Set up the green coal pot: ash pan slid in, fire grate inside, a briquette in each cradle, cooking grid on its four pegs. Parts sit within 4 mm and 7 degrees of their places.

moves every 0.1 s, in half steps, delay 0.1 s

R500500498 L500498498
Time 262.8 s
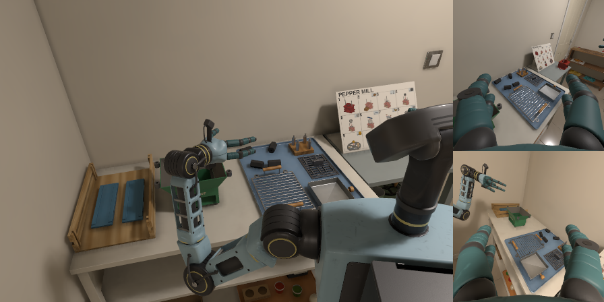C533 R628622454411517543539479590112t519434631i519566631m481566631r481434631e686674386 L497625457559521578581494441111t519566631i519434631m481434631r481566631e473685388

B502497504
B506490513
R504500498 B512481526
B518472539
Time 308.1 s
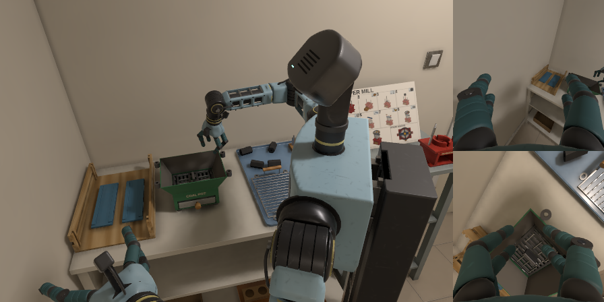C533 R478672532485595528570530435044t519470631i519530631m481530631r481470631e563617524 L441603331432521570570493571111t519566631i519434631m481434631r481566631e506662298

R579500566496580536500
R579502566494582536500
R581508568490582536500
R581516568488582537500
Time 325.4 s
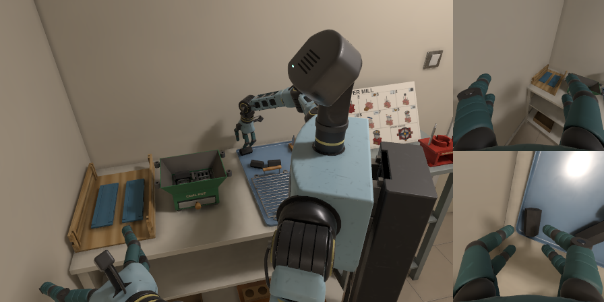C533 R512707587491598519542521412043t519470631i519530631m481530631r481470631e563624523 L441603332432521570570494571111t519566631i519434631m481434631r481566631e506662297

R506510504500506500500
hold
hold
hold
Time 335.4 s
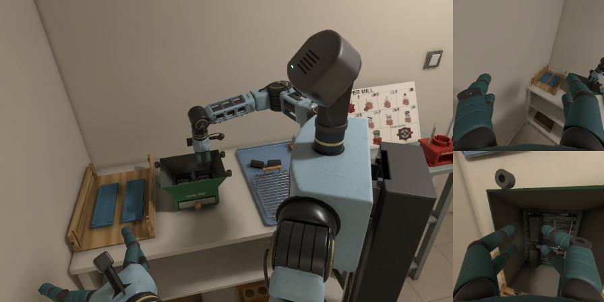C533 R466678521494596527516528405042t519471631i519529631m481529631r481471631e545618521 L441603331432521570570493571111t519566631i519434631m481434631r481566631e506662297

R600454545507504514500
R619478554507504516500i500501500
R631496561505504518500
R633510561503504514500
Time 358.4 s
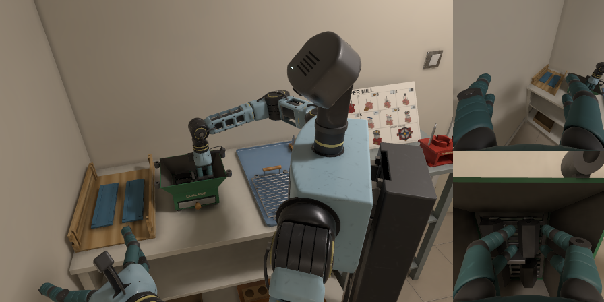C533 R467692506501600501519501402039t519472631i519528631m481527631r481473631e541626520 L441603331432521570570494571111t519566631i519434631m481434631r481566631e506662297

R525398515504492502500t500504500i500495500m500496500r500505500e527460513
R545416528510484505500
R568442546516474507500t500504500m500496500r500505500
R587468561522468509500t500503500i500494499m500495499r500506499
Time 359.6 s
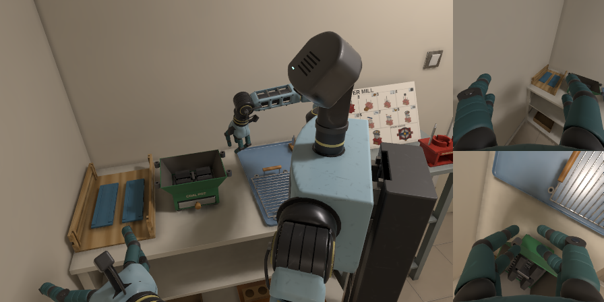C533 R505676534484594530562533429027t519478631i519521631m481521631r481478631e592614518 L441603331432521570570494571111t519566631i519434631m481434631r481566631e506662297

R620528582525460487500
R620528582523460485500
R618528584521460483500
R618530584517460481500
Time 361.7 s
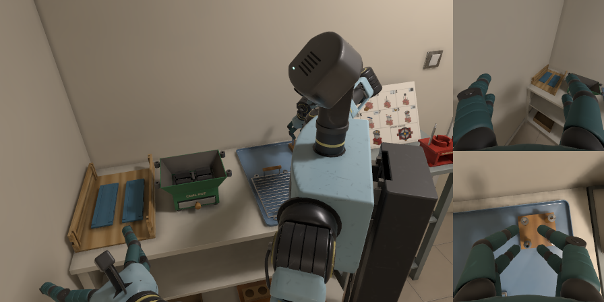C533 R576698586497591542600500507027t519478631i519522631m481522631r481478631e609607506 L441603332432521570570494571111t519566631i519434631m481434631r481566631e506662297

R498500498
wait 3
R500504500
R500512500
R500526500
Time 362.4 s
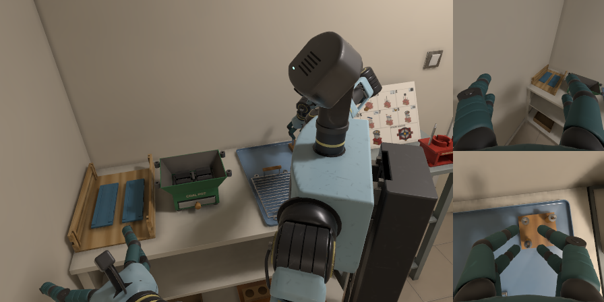C533 R575698586497591542600500507027t519478631i519522631m481522631r481478631e609607506 L441603331432521570570494571111t519566631i519434631m481434631r481566631e506662297

R500538498
R500546500
R500548498
R500540500
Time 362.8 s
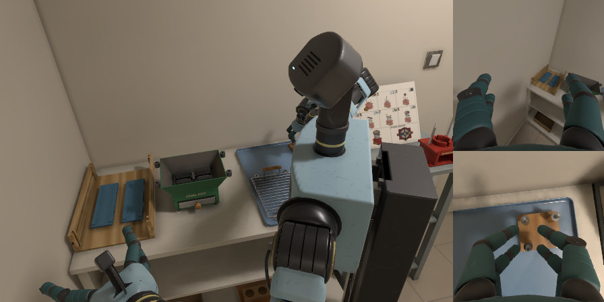C533 R575704586497591542600500507027t519478631i519522631m481522631r481478631e606609509 L441603332432521570570494571111t519566631i519434631m481434631r481566631e506662297

R498528498
R500516498
hold
hold
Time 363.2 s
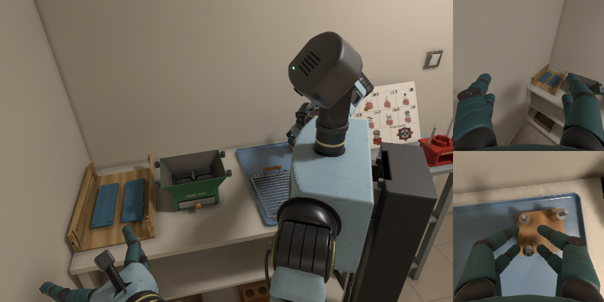C533 R575709586497591542600500507027t519478631i519522631m481522631r481478631e604610511 L441603332432521570570494571111t519566631i519434631m481434631r481566631e506662297

hold
Rt500505500i500495500m500495500r500505500
hold
Rt500505500i500495500m500495500r500505500
Rt500505500i500495500m500495500r500505500
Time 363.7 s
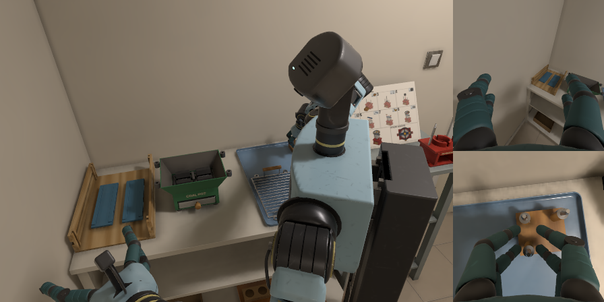C533 R575709586497591542600500507019t519482631i519518631m481518631r481482631e604610511 L441603332432521570570494571111t519566631i519434631m481434631r481566631e506662297

Rt500505500i500495500m500495500r500505500
Rt500501499i500498499m500498499r500503499
Rt500502499i500495498m500494498r500506498
Rt500502499m500494497r500506497
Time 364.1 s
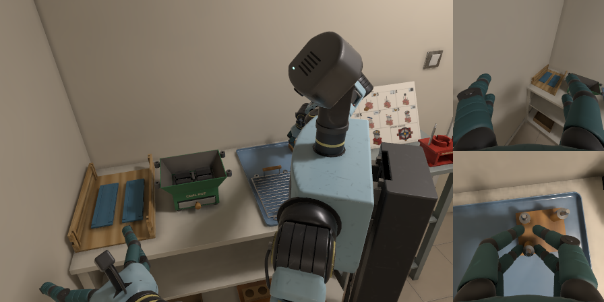C533 R575709586497591542600500507011t519487631i519513631m481516631r481484631e604610511 L441603332432521570570494571111t519566631i519434631m481434631r481566631e506662297

Rt500504499i500495498m500492497r500508497
Ri500497499m500493498
Rm500493498r500507498
hold
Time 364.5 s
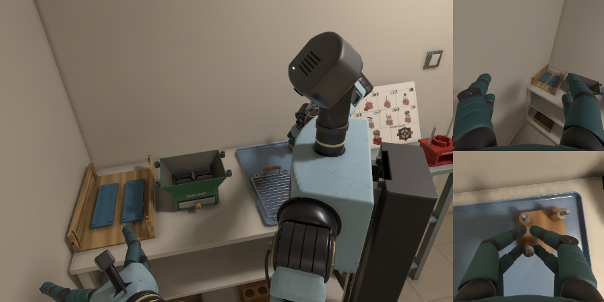C533 R575709586497591542600500507002t519490629i519509629m481515631r481485631e604610511 L441603332432521570570494571111t519566631i519434631m481434631r481566631e506662297

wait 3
R502492500
R500486500
R500474498
R498462498e519494485
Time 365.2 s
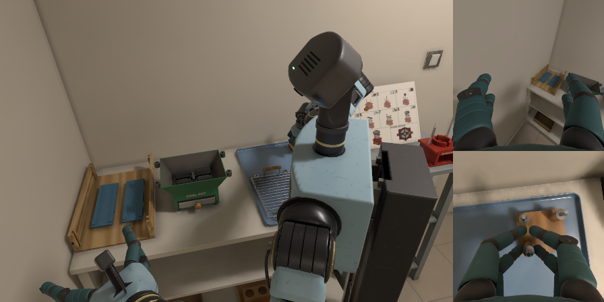C533 R575708586497591542600500507002t519490629i519508629m481515631r481485631e604610510 L441603332432521570570494571111t519566631i519434631m481434631r481566631e506662297

R492450496500498500500
R482444491500496500500
R457442480498490500500
R431442470496486498500
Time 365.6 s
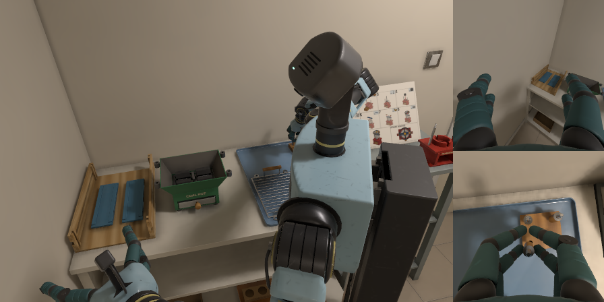C533 R572699585496591542600500509002t519490629i519508629m481515631r481485631e608608507 L442603332432521570570494571111t519566631i519434631m481434631r481566631e506662297

R406446459496480498500
R386450452496476498500
R374452449496474500500e487504511
R373452447494472500500e481510517
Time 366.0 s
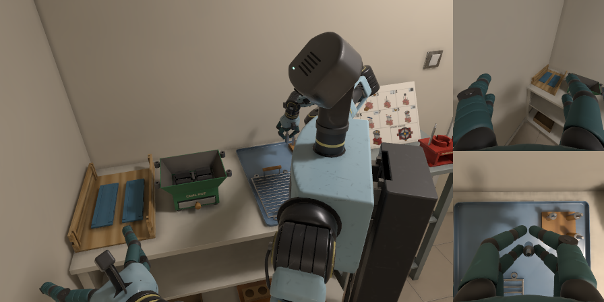C533 R555691578492592539598499521002t519490629i519508629m481515631r481485631e607606508 L441603332431521570570494571111t519566631i519434631m481434631r481566631e506662297

R371452447496472500500e477516521
R371452445496472500500e467512526
R371452445496472500500e460516530
R373452445496472500500
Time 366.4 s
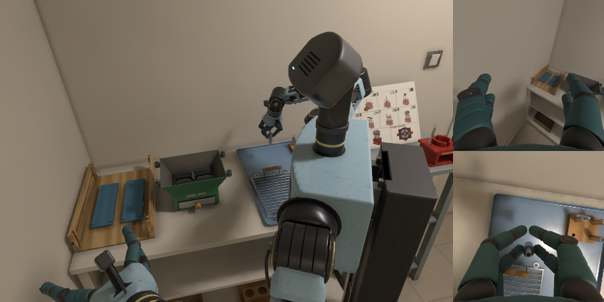C533 R533683569487593535593499537002t519490629i519508629m481515631r481485631e602608512 L441603332432521570570494571111t519566631i519434631m481434631r481566631e506662297

R373454445496472500500
R373454445498472500500
R373454445498472500500
R371452445498474502500
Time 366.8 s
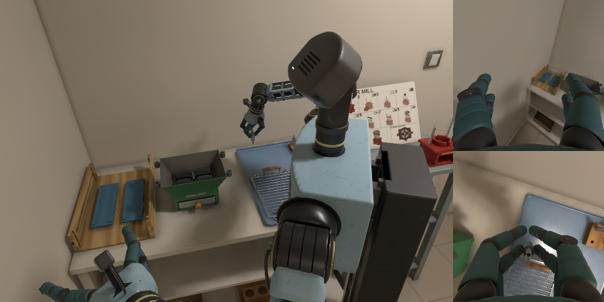C533 R512676560482593531586499551002t519490629i519508629m481515631r481485631e592612518 L441603332432521570570494571111t519566631i519434631m481434631r481566631e506662297

R371452445498474502500
R373452445500472502500
R373456445500472502500
R373462445500472504500
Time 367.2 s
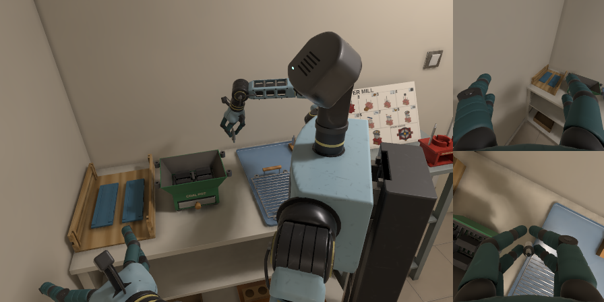C533 R490669552478594527577500564002t519490629i519508629m481515631r481485631e577617523 L441603332432521570570494571111t519566631i519434631m481434631r481566631e506662297

R371472443500472504500
R369480443502472504500
R367488443502470504500e384514496
R367492443502472504500
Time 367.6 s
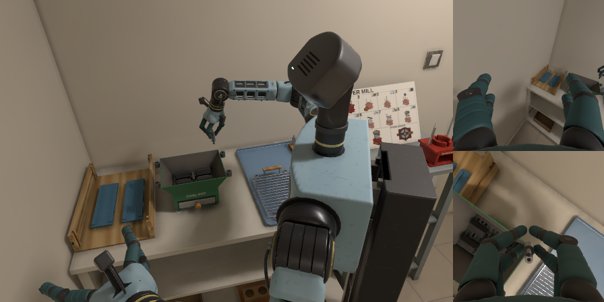C533 R468665543472593523566501575002t519490629i519508629m481515631r481485631e559621524 L441603332432521570570494571111t519566631i519434631m481434631r481566631e506662297

R367496443502472504500
R367496443504472504500
R367498443504470506500
R367498443504470506500
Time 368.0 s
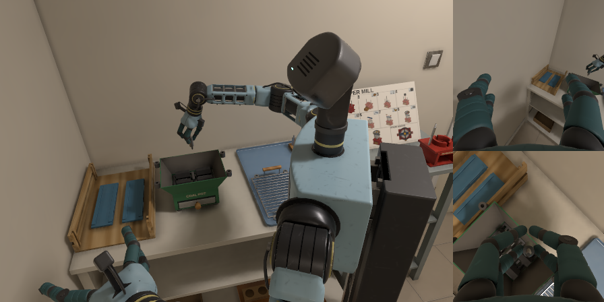C533 R445665533467593519553501585002t519490629i519508629m481515631r481485631e539622519 L441603331431521570570494571111t519566631i519434631m481434631r481566631e506663297

R369500443504472506500
R375502447506474506500
R394510454506478506500
R418516466504482506500
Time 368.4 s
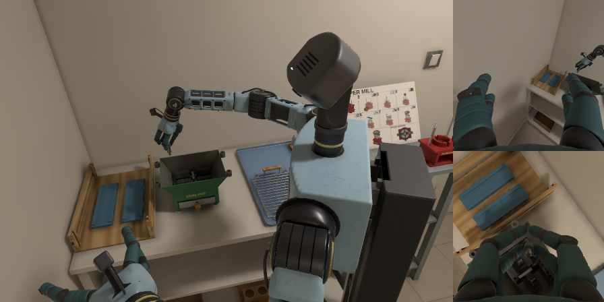C533 R424665524463592515539501592002t519490629i519508629m481515631r481485631e520622508 L441603331431521570570493571111t519566631i519434631m481434631r481566631e506663297

R449520479
R474520491502494504500
hold
hold
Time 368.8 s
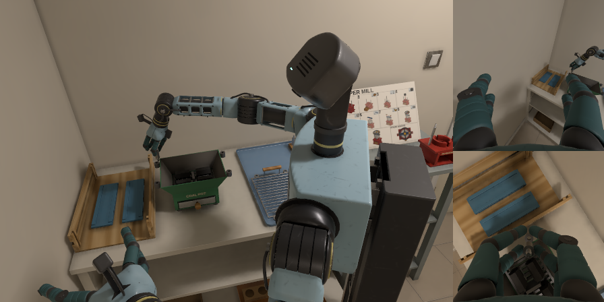C533 R416669522460591514534500594002t519490629i519508629m481515631r481485631e514623503 L441603331432521570570493571111t519566631i519434631m481434631r481566631e506663297

hold
hold
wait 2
R506498500
R508498502
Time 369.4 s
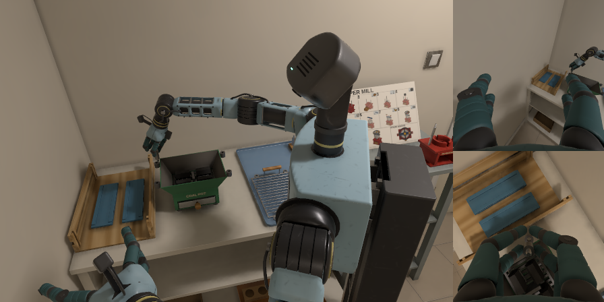C533 R416669522460590514534500594002t519490629i519508629m481515631r481485631e515623503 L441603331432521570570493571111t519566631i519434631m481434631r481566631e506663297

hold
hold
R504498500
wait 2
R502498500
R500498500
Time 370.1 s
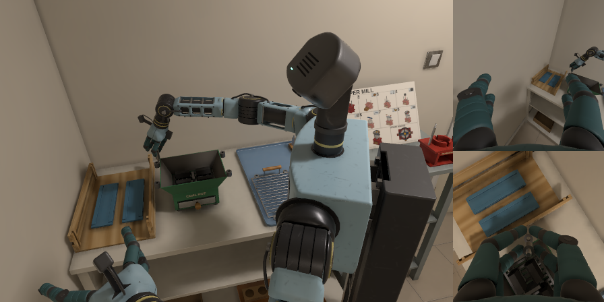C533 R417669522460590514534500594002t519490629i519508629m481515631r481485631e515623503 L441603331432521570570493571111t519566631i519434631m481434631r481566631e506663297

R496500502
R494502502
R492504502
R492508502502500500500
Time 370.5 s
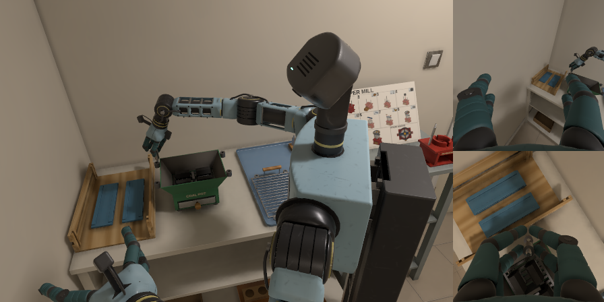C533 R415669522460591514534500594002t519490629i519508629m481515631r481485631e513623502 L441603331432521570570493571111t519566631i519434631m481434631r481566631e506663297

R494514502
R496518502
R500520502
R502520502
